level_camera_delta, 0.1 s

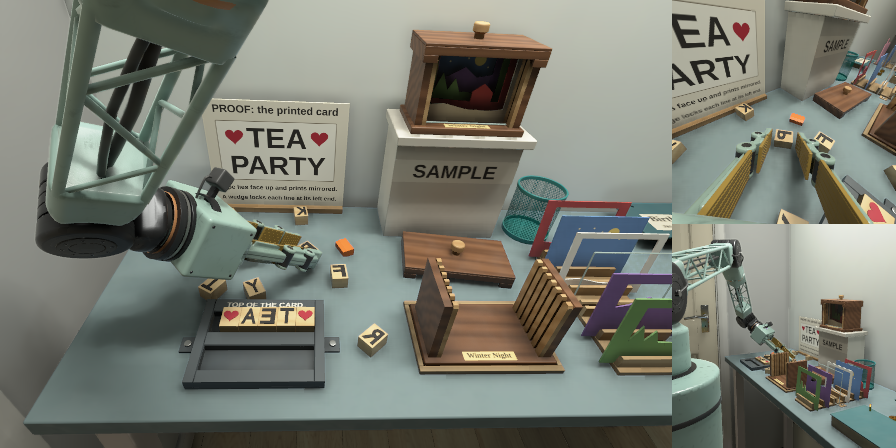R -46 438 510, 59 60 54, 68 0 -74, 47. Camera 471, 3 60 80, 100 -5 0

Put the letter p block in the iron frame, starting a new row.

R504494504477501524500
